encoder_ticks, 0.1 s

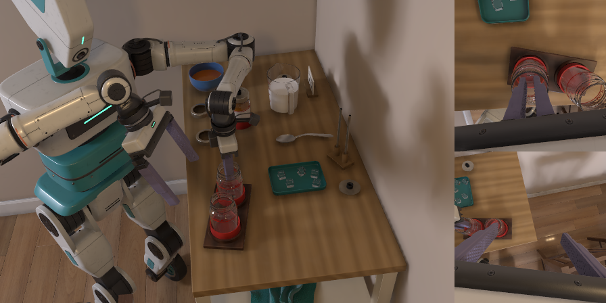R joints 127 26 -96 90 -73 81 -140, 518 -51 372, 38 18 -90, 43 -90 0, 128. L joints 86 49 -83 113 -91 94 -65, 417 201 121, 0 0 -100, 77 -63 1, 15. Torso joints 347. Base. Camera 1151 -548 1163, -52 53 -67, 76 64 -8
3495,2341,952,3072,1222,2964,456,128,3021,2606,1103,3338,1009,3119,1305,15,347,0,0,2048

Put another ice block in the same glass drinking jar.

3495,2341,952,3072,1222,2964,456,128,3047,2603,1122,3334,1039,3148,1306,15,347,0,0,2048
